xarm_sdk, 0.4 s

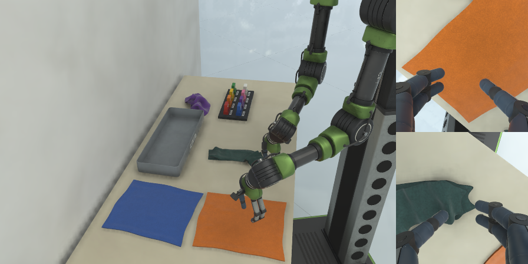R 313 0 59, -1 2 -100, -28 96 2, 39, tips 0 -29 146, 12 27 147, -12 28 147. L 474 303 117, 0 0 -100, 41 -91 0, 52, tips 0 35 145, 12 -34 147, -12 -34 147. Base. Camera 718 1218 1080, -7 -83 -55, -99 11 -4
right.set_servo_cartesian([312.6, 0.1, 59.2, 178.7, -0.1, -163.6])
right.set_gripper_position(266)
right.move_thumb(0.0, -29.1, 145.7)
right.move_index(11.5, 27.4, 146.9)
right.move_middle(-11.5, 27.5, 146.9)
left.set_servo_cartesian([473.8, 303.1, 116.8, 180.0, 0.0, 24.3])
left.set_gripper_position(349)
left.move_thumb(0.0, 34.9, 145.4)
left.move_index(11.5, -33.5, 146.7)
left.move_middle(-11.5, -34.3, 146.6)
base.move(0.0, 0.0, 0.0)

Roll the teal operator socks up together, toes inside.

right.set_servo_cartesian([311.6, 2.1, 58.2, 179.7, -0.2, -163.6])
right.set_gripper_position(252)
right.move_thumb(0.0, -26.7, 145.7)
right.move_index(11.5, 24.6, 147.0)
right.move_middle(-11.5, 24.7, 146.9)
left.set_servo_cartesian([473.8, 303.0, 116.7, 180.0, 0.0, 24.3])
left.set_gripper_position(348)
left.move_thumb(0.0, 35.5, 145.3)
left.move_index(11.5, -34.4, 146.5)
left.move_middle(-11.5, -33.3, 146.6)
